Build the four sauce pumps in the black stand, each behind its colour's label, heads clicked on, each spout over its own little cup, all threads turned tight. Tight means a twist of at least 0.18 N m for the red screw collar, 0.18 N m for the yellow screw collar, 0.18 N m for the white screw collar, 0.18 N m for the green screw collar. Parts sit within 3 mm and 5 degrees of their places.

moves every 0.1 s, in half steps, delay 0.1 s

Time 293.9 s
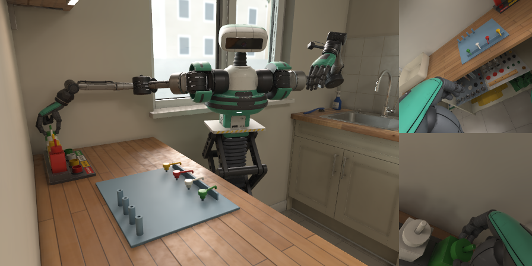C514 R330574540500600499404499471031t515524624i524569625m507570626r490540562l479540555e422527598 L619522537500600500575500566096t515512623i521394624m504394625r487393622l472396602e671517613

R500500497500602500500
R501500498498602499500r500501497l500500498
R501498498500580500500
R501498498501540498500
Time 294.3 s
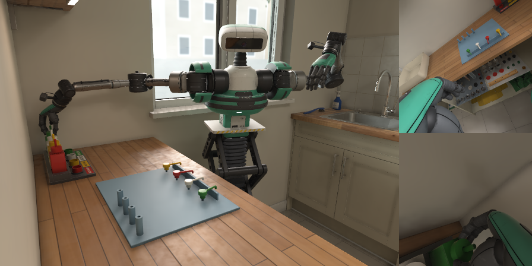C514 R330574540499600498409500542031t515524624i524569625m507570625r490541559l479540553e419523586 L619522537500600500575500566096t515512623i521394624m504394625r487393622l472396602e671517613

Rr499501498l500501499
Rt501511498i500496499m499493498
R502498501t501509498i500497499m499494498
Rt500505499i500498499m500497499
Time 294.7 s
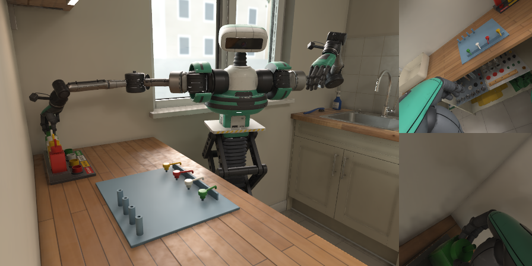C514 R330574540499600499418500558031t515524624i524569625m506570626r490542557l479541552e418522580 L619522537500600500575500566096t515512623i521394624m504394625r487393622l472396602e671517613

Rt500501500i499500500m501500500r501500501l500499501
Rt500499500i499501500m501501500
R500500500500502500500t500499500i500502500m500502500
R500498500500478500500t500498500i500502500m500502500
R500498500500432500500t500497500i500503500m500503500e508508570
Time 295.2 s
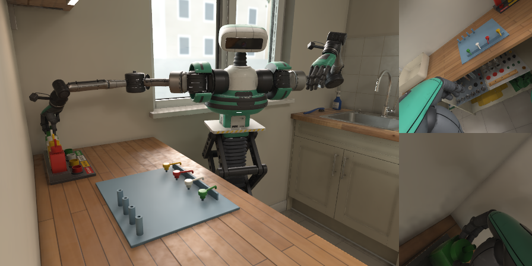C514 R330574540499600499419500558035t515522624i523570625m507572626r491542557l478540552e418522580 L619522537500600500575500566096t515512623i521394624m504394625r487393622l472396602e671517613

R500498503500400500500t500496500i500505500m500504500r500499502l501500502
R500498503500388500500m500503500r500497503l500500503
R502498501500392503500r499499506l500499503
R500500500499402502500l500500502
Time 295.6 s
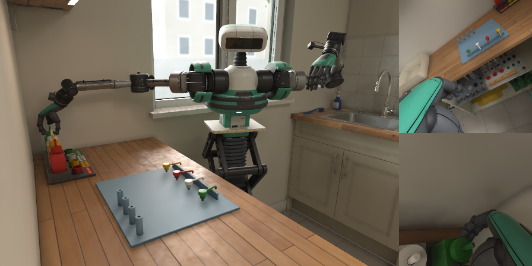C514 R330574540501600500400501498043t514518624i524575625m507576626r491540559l479540554e421524595 L619522537500600500575500566096t515512623i521394624m504394625r487393622l472396602e671517613

R500500500500410500500l500500502
R500500500500410500500r500500502
R499500502500410500500r500500502l500500502
R500500500497432500500
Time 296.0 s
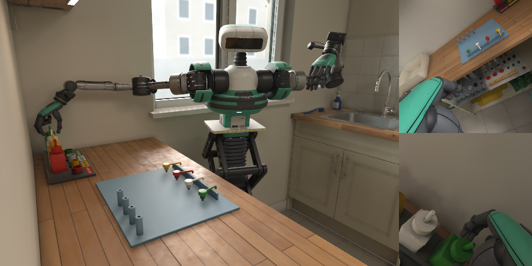C514 R330573540500600501425500434044t515518624i524576625m507576626r490540564l478540557e422529596 L619522537500600500575500566096t515512623i521394624m504394625r487393622l472396602e671517613

R501500498497466500500r500500501l501500502
hold
hold
hold
